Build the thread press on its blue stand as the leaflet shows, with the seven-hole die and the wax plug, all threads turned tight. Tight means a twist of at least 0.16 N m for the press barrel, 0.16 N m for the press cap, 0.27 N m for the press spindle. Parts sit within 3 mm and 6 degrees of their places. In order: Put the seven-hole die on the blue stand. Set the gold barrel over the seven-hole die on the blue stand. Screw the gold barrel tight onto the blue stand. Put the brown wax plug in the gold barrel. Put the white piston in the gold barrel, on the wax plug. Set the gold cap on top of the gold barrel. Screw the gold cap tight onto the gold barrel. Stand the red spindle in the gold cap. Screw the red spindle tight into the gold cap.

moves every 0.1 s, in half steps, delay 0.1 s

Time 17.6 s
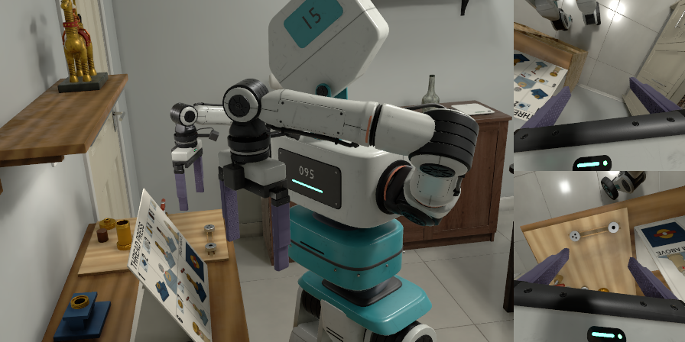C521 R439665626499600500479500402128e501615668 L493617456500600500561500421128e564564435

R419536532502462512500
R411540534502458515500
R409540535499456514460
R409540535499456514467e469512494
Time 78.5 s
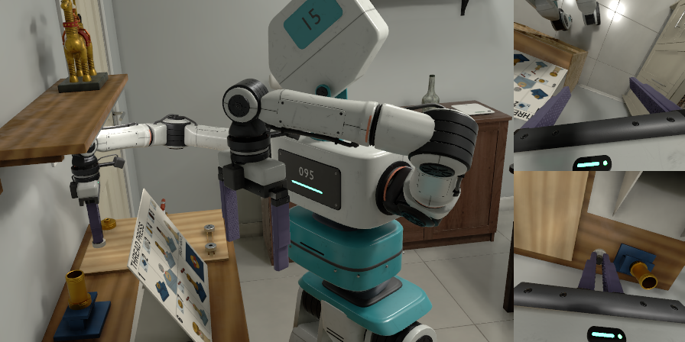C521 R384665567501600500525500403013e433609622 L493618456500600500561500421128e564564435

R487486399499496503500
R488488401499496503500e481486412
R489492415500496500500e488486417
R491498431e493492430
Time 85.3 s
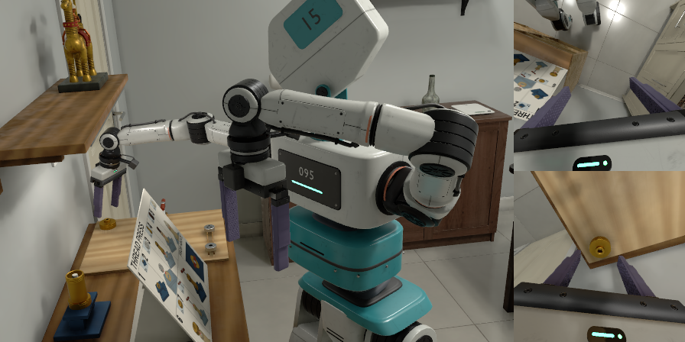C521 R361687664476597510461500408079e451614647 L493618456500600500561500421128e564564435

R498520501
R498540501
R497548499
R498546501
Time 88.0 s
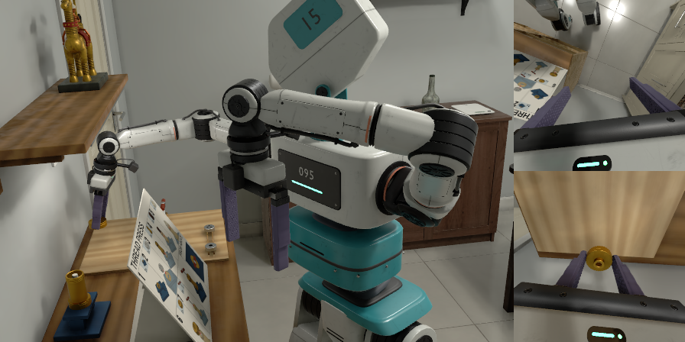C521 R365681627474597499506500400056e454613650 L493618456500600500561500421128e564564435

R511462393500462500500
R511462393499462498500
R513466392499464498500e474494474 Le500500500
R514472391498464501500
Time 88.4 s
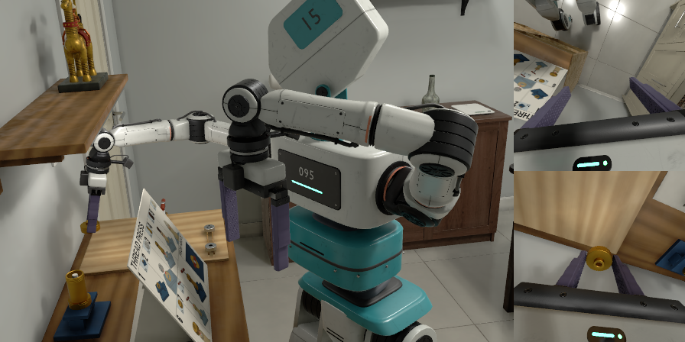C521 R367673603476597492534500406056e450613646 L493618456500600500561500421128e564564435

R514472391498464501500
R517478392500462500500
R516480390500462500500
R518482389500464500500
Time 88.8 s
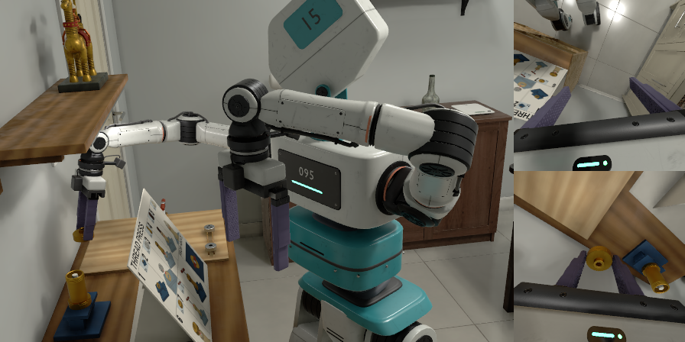C521 R371668579479597485559501419056e443612638 L493618456500600500561500421128e564564435

R521484390500464500500
R521486390497464499500
R519488391497464499500e467492436
R518490393500464500500e473488435
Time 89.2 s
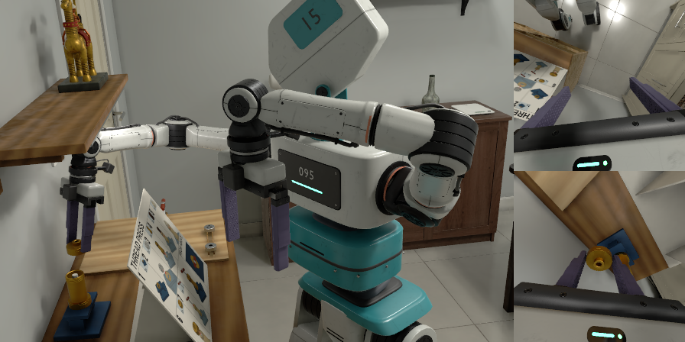C521 R375664555484597480579500439056e435611626 L493618456500600500561500421128e564564435

R518494405500468500500
R514496423498474501500
R512504447498482501500
R507512471500490500500
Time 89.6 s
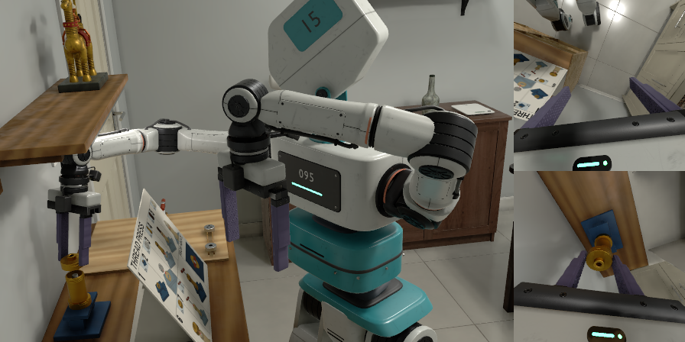C521 R379664536489597477591500458056e430609612 L493618456500600500561500421128e564565435

R502508487
R500500496498498501500
R500498500
hold
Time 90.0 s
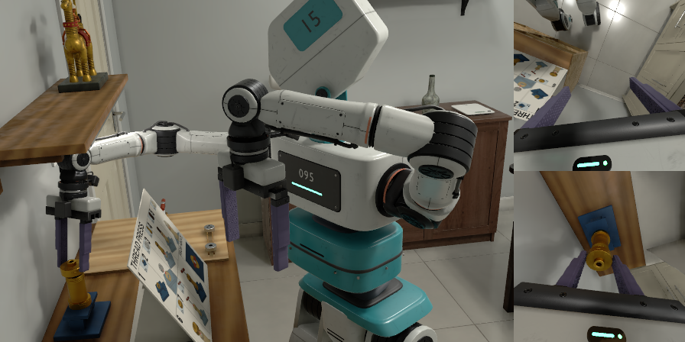C521 R379665533490597476592500461056e429610610 L493618456500600500561500421128e564565435

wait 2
R502500499
R503504501
R503506501
R501506502
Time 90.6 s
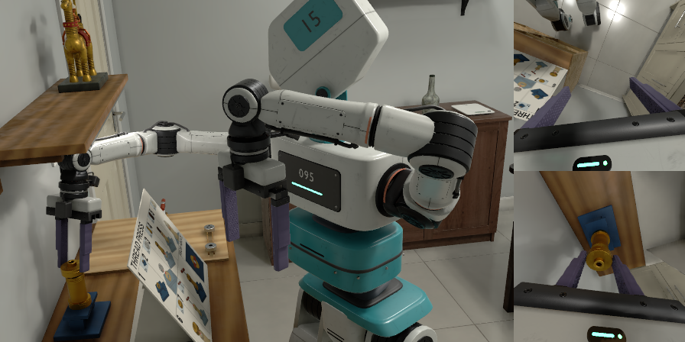C521 R379666533490597476592500461056e429610610 L493618456500600500561500421128e564565435

R501504502
R501504502
R500502500
R500502500
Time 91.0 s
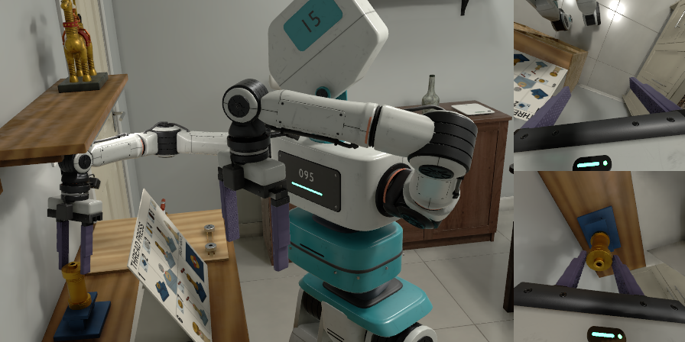C521 R379667533490597476592500461056e429611611 L493618456500600500561500421128e564565435

R502504499
R500504500
hold
hold
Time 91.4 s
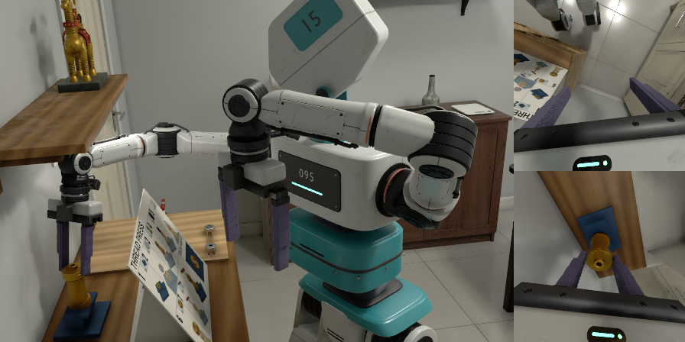C521 R379668533490597476592500461056e429611611 L493618456500600500561500421128e564565435

hold
R502504499500522500500
R502504499500546500500
R502504499500564500500
R502504499500574500500
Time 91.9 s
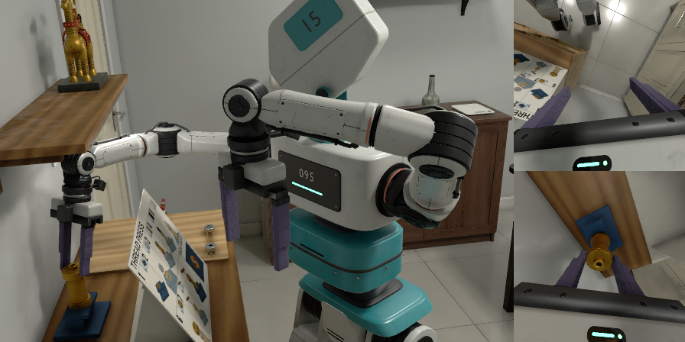C521 R379668533486597478584500446056e429611611 L493618456500600500561500421128e564565435

R500504500502578499500e495488480
R500504500502574499500
R500504500500546500500
R500504500500516500500
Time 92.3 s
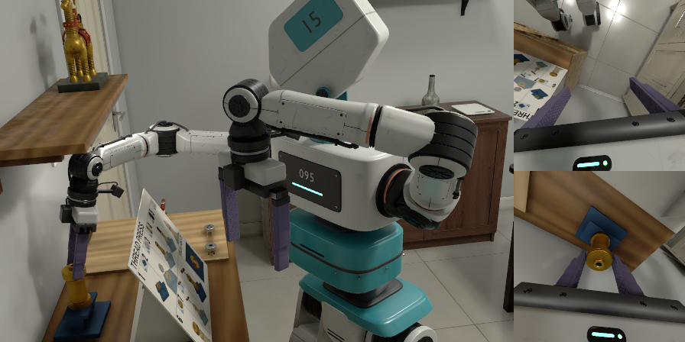C521 R380668533477597489543500410056e428609608 L493618456500600500561500421128e564565435

hold
hold
R500500500
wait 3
R500500500500500500510
R500500500500500500508
hold
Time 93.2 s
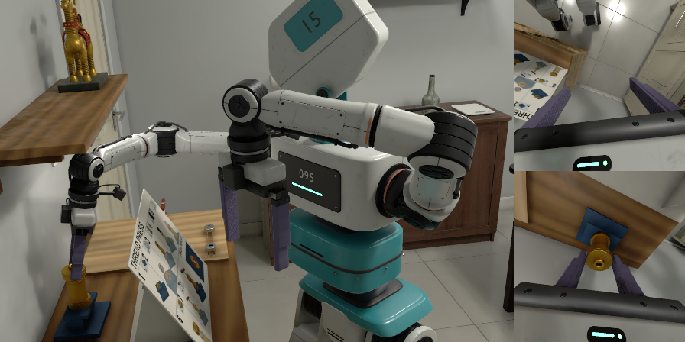C521 R380668533476597491536500407056e428609607 L493618456500600500561500421128e564565435

hold
R500500500500498500500
R500502500506474490500
R500504500515442478500
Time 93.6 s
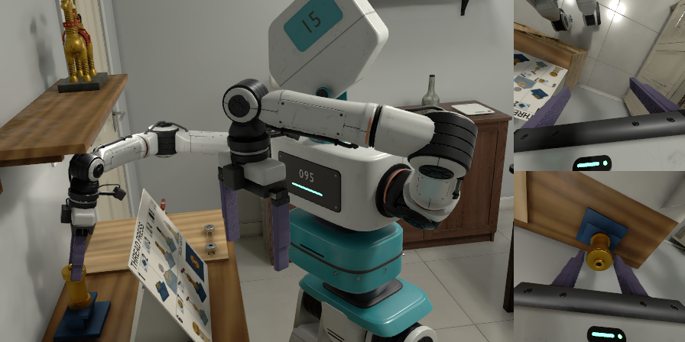C521 R380668533476597491537500407064e428609607 L493618456500600500561500421128e564565435

R499504498519426473500
R499500498522420474500
R500498500517410486500
R502496499507400496500e499490473
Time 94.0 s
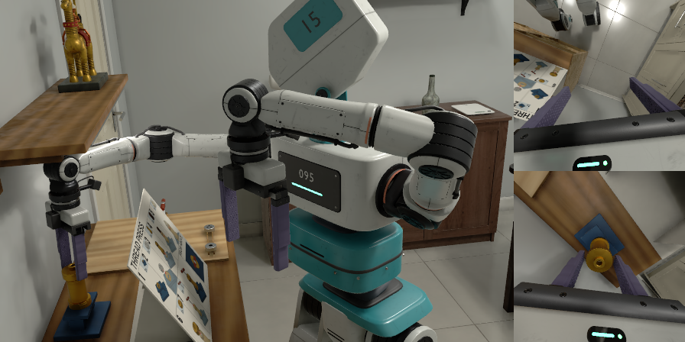C521 R379669533498600497577500437064e426609594 L493618456500600500561500421128e564565435

R499498503503394501500
R498498501499392503500
R499500498498390501500
R500500500500394500500
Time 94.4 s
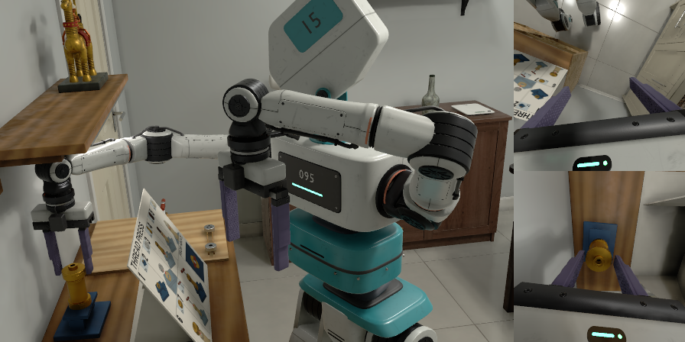C521 R380668533500600500599500510064e426608591 L493618456500600500561500421128e564566435

R500500500500428500500e499496498
R500500500500472500500
hold
hold
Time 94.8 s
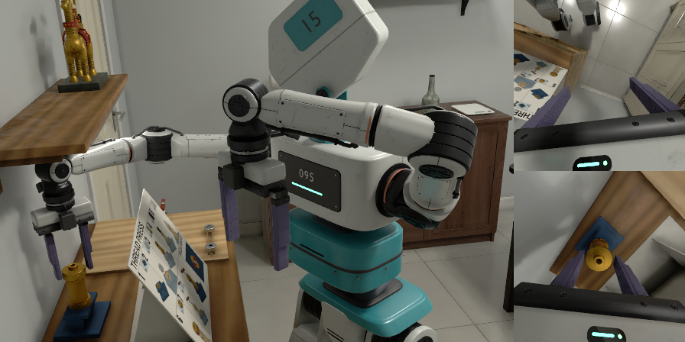C521 R379668533500600500580500559064e426608591 L493617456500600500561500421128e564565435

hold
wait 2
R501500502
hold
hold
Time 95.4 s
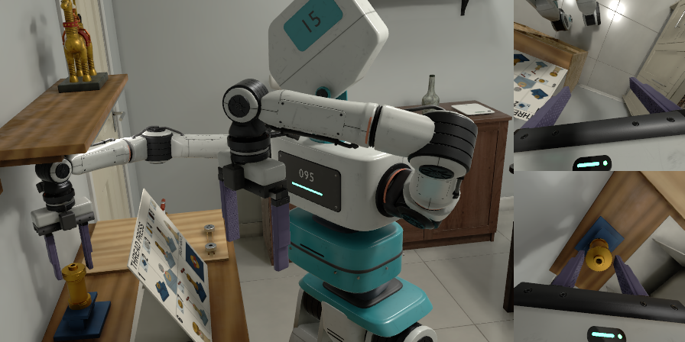C521 R380668533500600500581500559064e426608591 L493618456500600500561500421128e564565435

hold
R500500500500500500460
R500500500500500500460
R500500500500500500460
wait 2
R501500502502500499490
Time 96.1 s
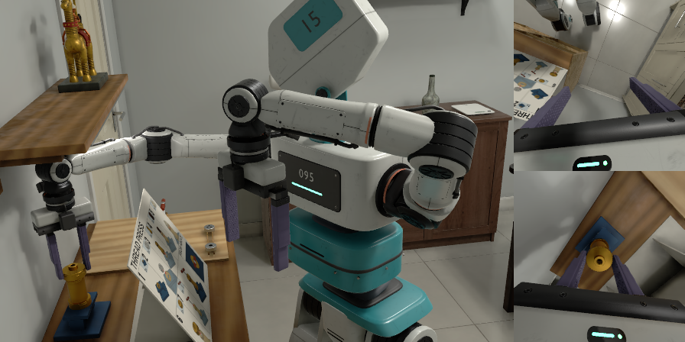C521 R379668533500600500581500559055e426608591 L493618456500600500561500421128e564565435

R501500502502518499490
R501500502500562500490
R501500502500598500500
R501500502500612500500e500496500
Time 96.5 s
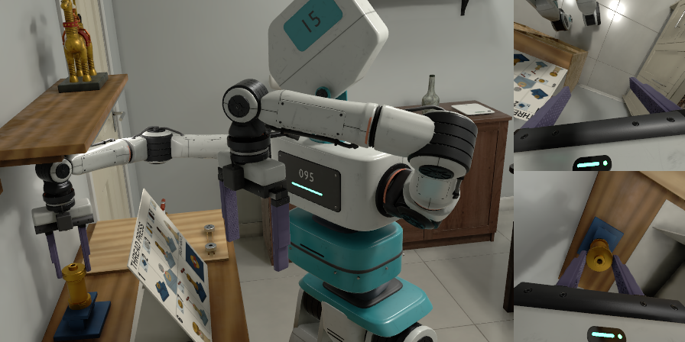C521 R379668533500600500595500532055e426609591 L493618456500600500561500421128e564565435

R501500502500614500500
R503500501500614500500
R503500501500614500500
R503500501500614500500e499494498
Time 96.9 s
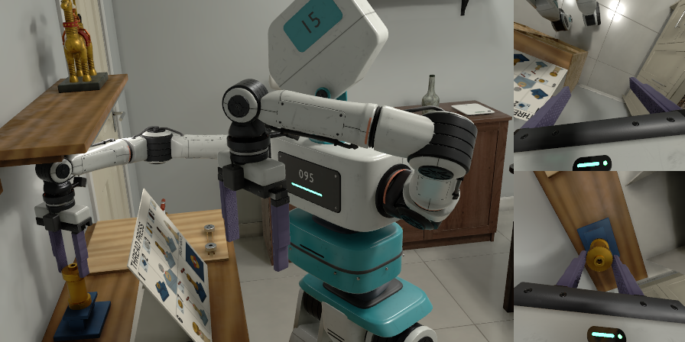C521 R379668533500600500586500449055e426608591 L493618456500600500561500421128e564566435

R504500503502614499500
R504500503499616498500
R503500501499616498500
R503500501499614498500e499496498
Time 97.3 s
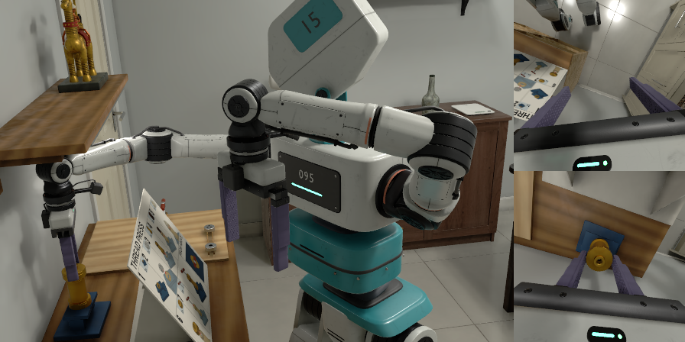C521 R379669533499600500516500401055e426608592 L493618456500600500561500421128e564566435

R503500501499614498500
R503500501499614498500
R503500501500614500500
R503500501500614500500e501496502
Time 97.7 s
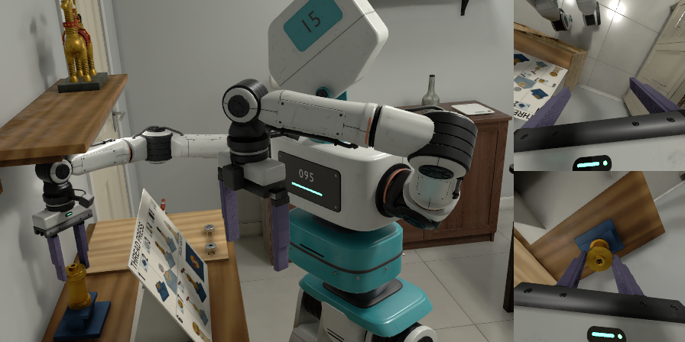C521 R379669533500600500436500423055e426608591 L493618456500600500561500421128e564565435

R503500501500614500500
R503500501500614500500
R503500501498598501500
R503500501498554501500
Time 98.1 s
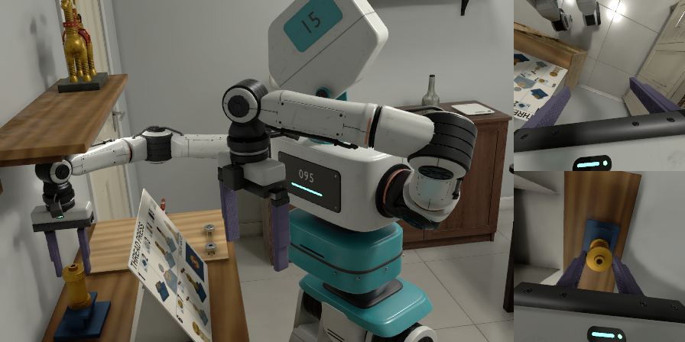C521 R379669533500600500400500497055e426608591 L493618456500600500561500421128e564566435

hold
hold
R500500500500500500500
hold
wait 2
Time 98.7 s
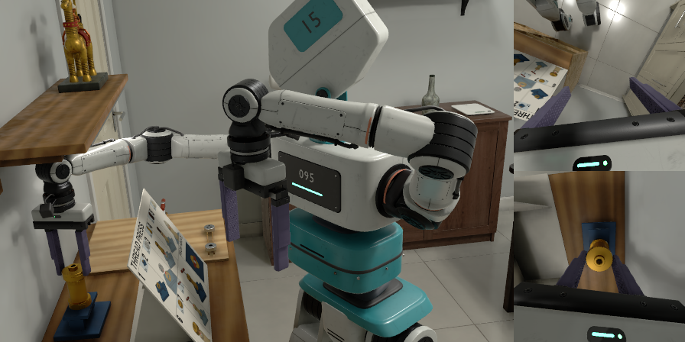C521 R379669533500600500401500512055e426608591 L493618456500600500561500421128e564566435

R500500500500500500510
R500500500500500500509
hold
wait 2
R500500500500470500500
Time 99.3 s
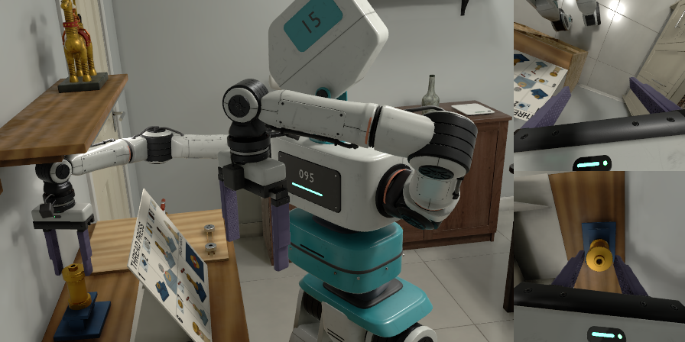C521 R379669533500600500401500512064e426608591 L493618456500600500561500421128e564566435

R501500502500422500500
R501500502500394500500
R500500500500388500500e500496500
R500500500500386500500
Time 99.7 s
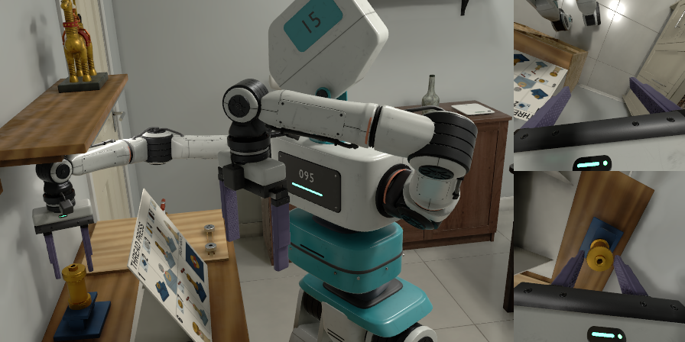C521 R379669533500600500411500454064e426609592 L493618456500600500561500421128e564566435

R499500498500386500500
R500502500500386500500
R500500500500386500500
R500500500501386502500e501496502
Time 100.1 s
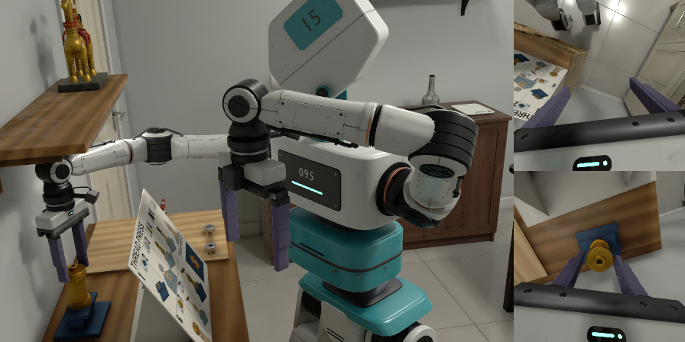C521 R379669533500600500478500403064e426609591 L493618456500600500561500421128e564565435

R500498500501386502500
R500498500500386500500
R500500500502386499500
R500502500502386499500e502498499
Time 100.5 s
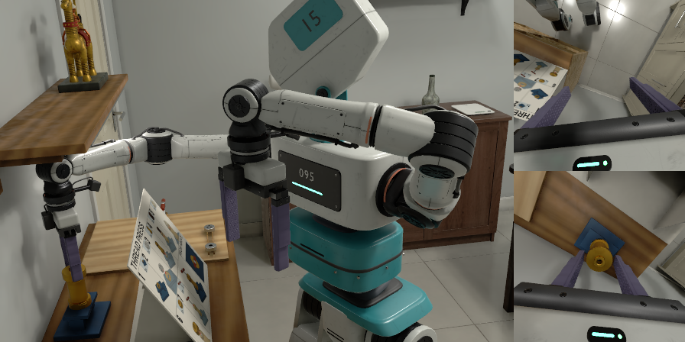C521 R379669533500600500560500420064e426609592 L493618456500600500561500421128e564565435

R500500500500386500500
R500500500500386500500
R500502500500386500500
R500500500500386500500e501498502
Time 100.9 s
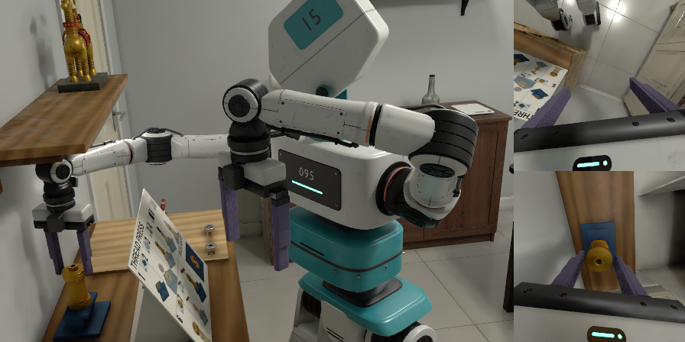C521 R379669533500600500600500494064e426609591 L493618456500600500561500421128e564565435

R500498500500386500500
R500498500500416500500
R500500500500464500500
R500502500500492500500
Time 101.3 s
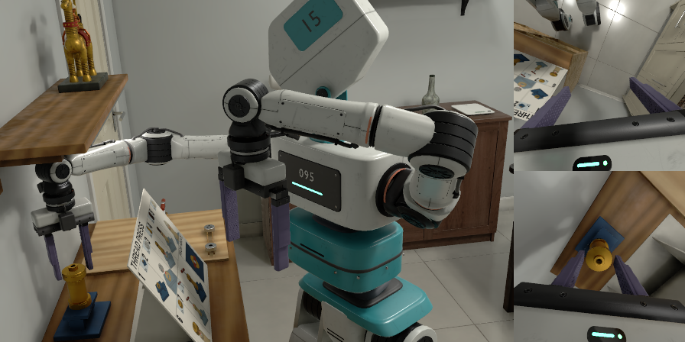C521 R379669533500600500581500559064e426609591 L493617456500600500561500421128e564565435

hold
R500500500500500500460
R500500500500500500460
R500500500500502500460
R500500500500502500460
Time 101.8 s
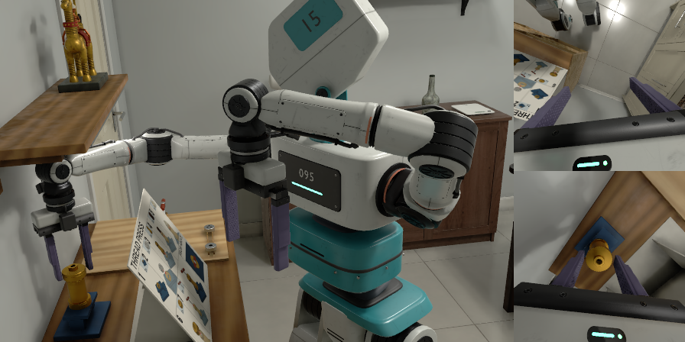C521 R379669533500600500580500560063e426610591 L493618456500600500561500421128e564565435

R501500502500500500490
R501500502500530500490
R501500502500576500490e499492498
R501500502500606500500
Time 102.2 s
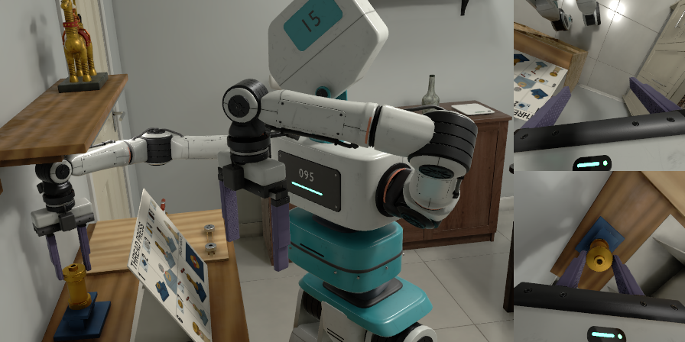C521 R379669533500600500585500552056e426610591 L493618456500600500561500421128e564565435

R501500502500614500500
R501500502500614500500
R501500502500614500500
R501500502500616500500e501494502
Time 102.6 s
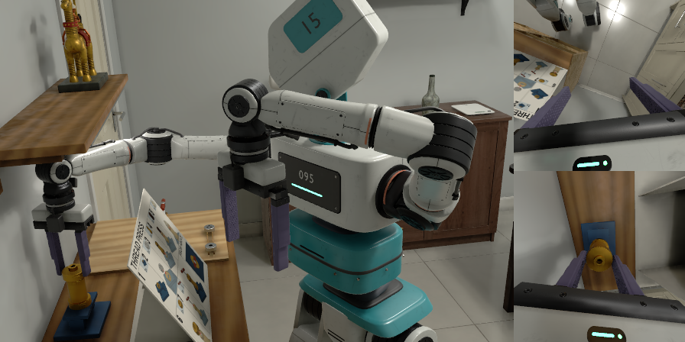C521 R379669533500600500596500473056e426609591 L493618456500600500561500421128e564566435

R501500502500616500500
R501500502500616500500
R501500502500616500500
R501500502500614500500e499496498
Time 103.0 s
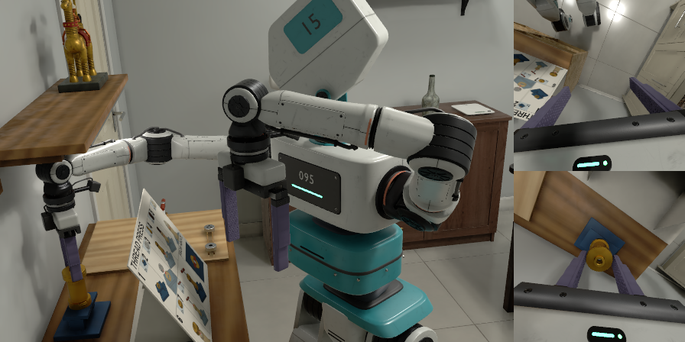C521 R379669533500600500541500409056e426609591 L493618456500600500561500421128e564566436

R501500502500614500500
R501500502500616500500
R501500502500616500500
R501500502500614500500e501494502
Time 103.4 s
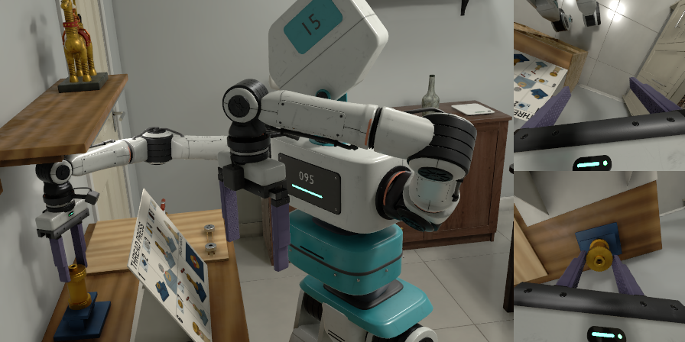C521 R379669533500600500457500410056e426609591 L493618456500600500561500421128e564566436

R501500502500614500500
R501500502500616500500
R501500502500616500500
R501500502500586500500
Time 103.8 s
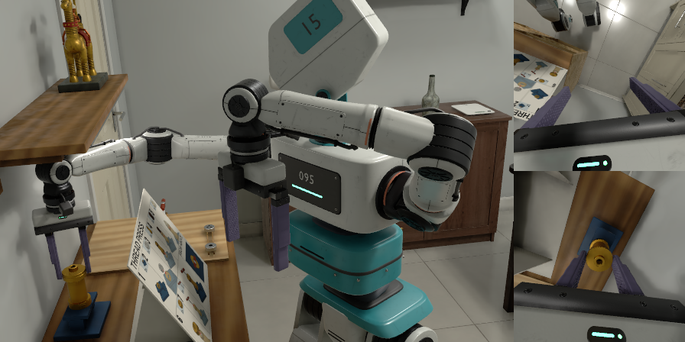C521 R379669533500600500403500474056e426609591 L493618456500600500561500421128e564566436

R500500500500538500500
hold
hold
R501500502500500500510
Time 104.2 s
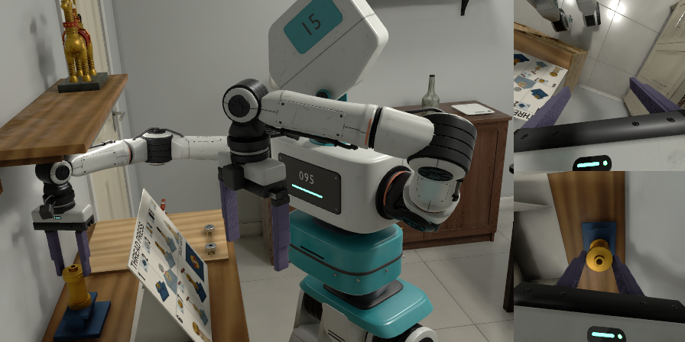C521 R379669533500600500401500512056e426609591 L493618456500600500561500421128e564566436

R501500502500500500508
hold
hold
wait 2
R499500498500490500500
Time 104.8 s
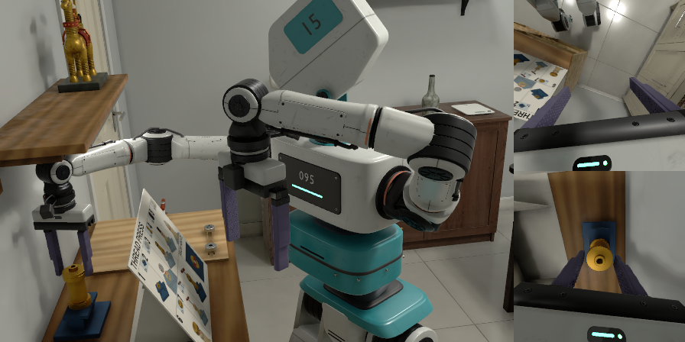C521 R379669533500600500401500512064e426609591 L493618456500600500561500421128e564566436

R499500498500448500500
R502500499500406500500
R500500500500388500500
R500500500500386500500e501496502
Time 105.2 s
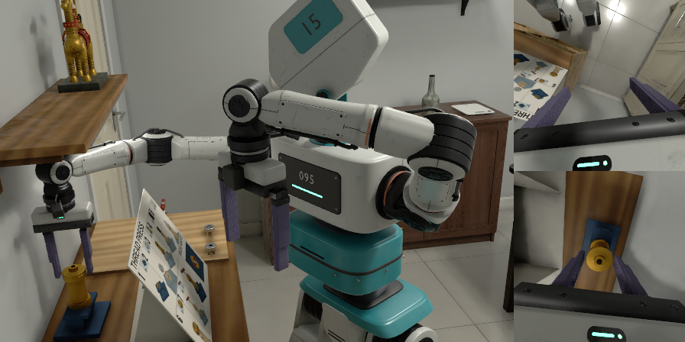C521 R379669533500600500403500475064e426610591 L493618456500600500561500421128e564566436

R500498500500386500500
R500498500500386500500
R500500500500386500500
R500502500500386500500e499496498
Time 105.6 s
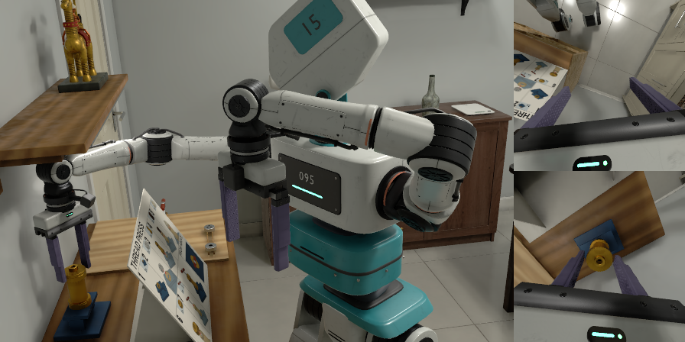C521 R379669533500600500457500410064e426610591 L493618456500600500561500421128e564566436

R500500500500386500500
R500498500500386500500
R501500502500386500500
R500502500500386500500
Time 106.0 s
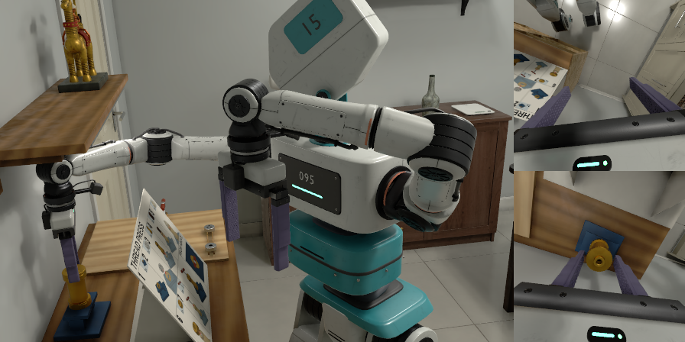C521 R379669533500600500541500409064e426610591 L493618456500600500561500421128e564566436

R500500500501386502500e498496497
R500500500501386502500
R500498500500386500500
R500500500500386500500e499498498
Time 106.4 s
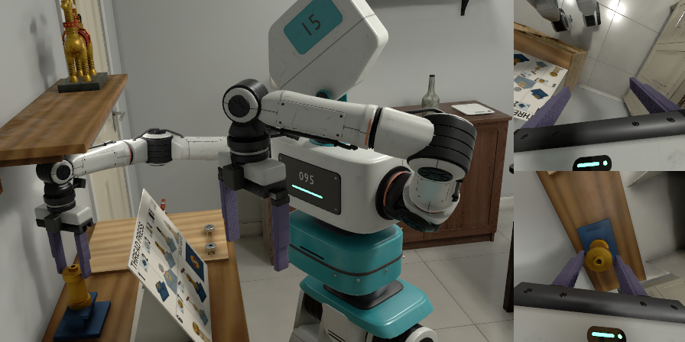C521 R379669533500600500596500472064e426610591 L493618456500600500561500421128e564566436

R500500500500386500500
R500500500500398500500
R500502500500440500500
R500500500500480500500
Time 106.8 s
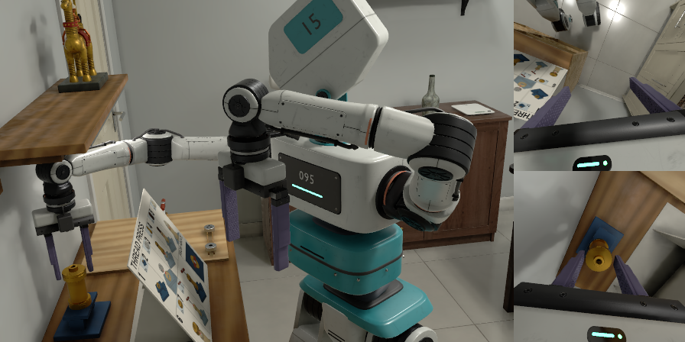C521 R379669533500600500585500552064e426610591 L493618456500600500561500421128e564566436

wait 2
R500500500500500500460
R500500500500500500460
R500500500500500500460
hold
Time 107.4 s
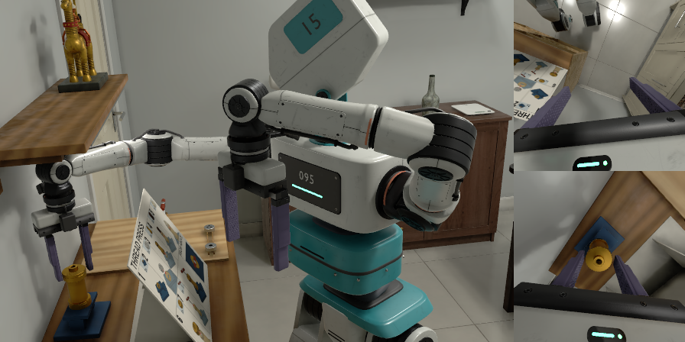C521 R379669533500600500580500560064e426610591 L493618456500600500561500421128e564566436

R500500500500500500460
R501500502500500500490
R501500502500512500490
R501500502500554500490e499492498
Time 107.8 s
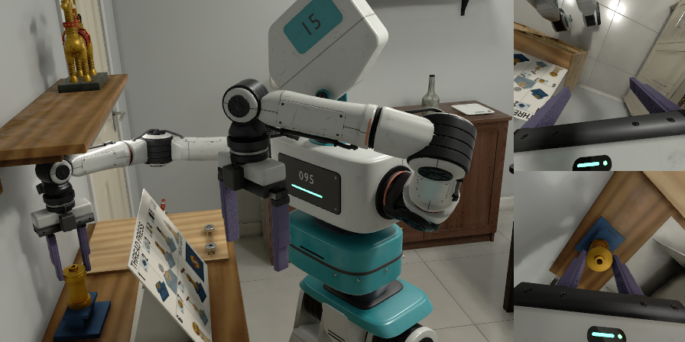C521 R379669533500600500580500560055e426610591 L493618456500600500561500421128e564566436

R501500502500594500500
R501500502500612500500
R501500502500614500500
R501500502500614500500
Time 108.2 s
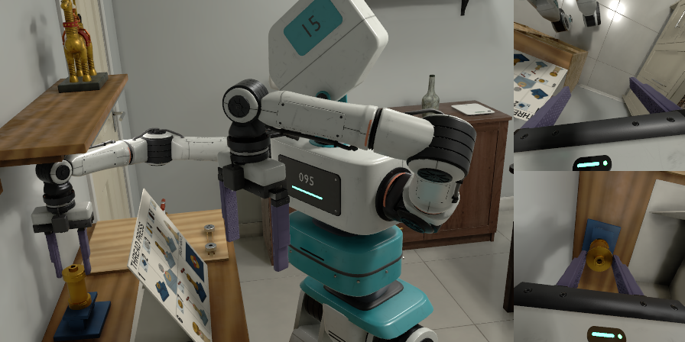C521 R379669533500600500600500505055e426610591 L493618456500600500561500421128e564567436

R501500502500616500500e499496503
R501500502500616500500
R501500502500616500500
R501500502500616500500
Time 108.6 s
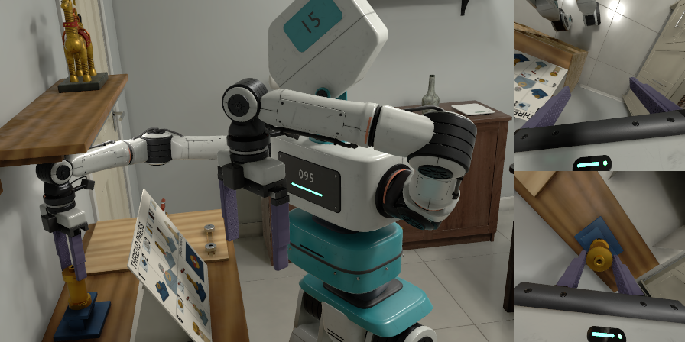C521 R379669533500600500568500427055e426610592 L493617456500600500561500421128e564565435

R501500502500614500500e501498502
R501500502500614500500
R501500502500616500500
R501500502500616500500e501496502
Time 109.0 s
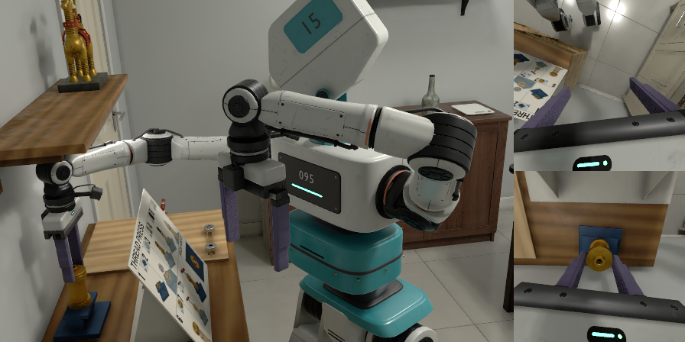C521 R379669533500600500489500401055e426610591 L493618456500600500561500421128e564566436

R501500502500614500500
R501500502500614500500
R501500502500616500500
R501500502500616500500e501496502
